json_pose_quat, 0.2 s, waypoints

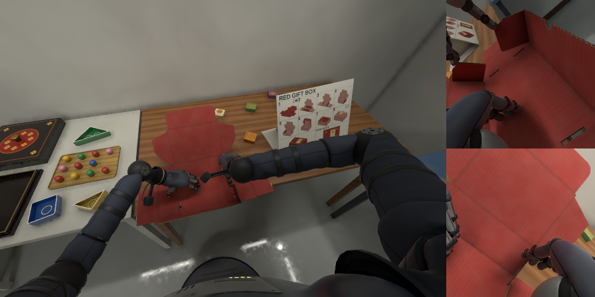R 464 -72 885, 1 0 -100, 99 12 1, 89, tips 8 3 126, 21 107 124, 4 107 125, -13 107 122, -28 104 102. L 460 107 795, 2 -3 -100, -9 100 -3, 96, tips 16 13 122, 21 -106 124, 4 -107 125, -13 -107 122, -28 -104 102. Base. Head -9 52. Camera 122 -10 1487, 62 -9 -78, -15 -99 0
{"right": {"position": [0.464, -0.072, 0.885], "rotation": [0.002, 0.662, 0.749, 0.004], "gripper": 0.089, "thumb": [0.008, 0.003, 0.126], "index": [0.021, 0.107, 0.124], "middle": [0.004, 0.107, 0.125], "ring": [-0.013, 0.107, 0.122], "little": [-0.028, 0.104, 0.102]}, "left": {"position": [0.460, 0.107, 0.795], "rotation": [0.010, -0.047, 0.999, -0.015], "gripper": 0.096, "thumb": [0.016, 0.013, 0.122], "index": [0.021, -0.106, 0.124], "middle": [0.004, -0.107, 0.125], "ring": [-0.013, -0.107, 0.122], "little": [-0.028, -0.104, 0.102]}, "base": [0.000, 0.000, 0.000], "head": [-0.150, 0.901]}

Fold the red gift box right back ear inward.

{"right": {"position": [0.461, -0.110, 0.893], "rotation": [0.046, 0.640, 0.764, 0.063], "gripper": 0.096, "thumb": [0.015, -0.011, 0.123], "index": [0.021, 0.108, 0.124]}, "left": {"position": [0.457, 0.107, 0.780], "rotation": [0.002, -0.043, 0.999, -0.009], "gripper": 0.089, "thumb": [0.012, 0.008, 0.123], "index": [0.021, -0.105, 0.125], "middle": [0.004, -0.108, 0.126]}, "head": [-0.147, 0.901]}
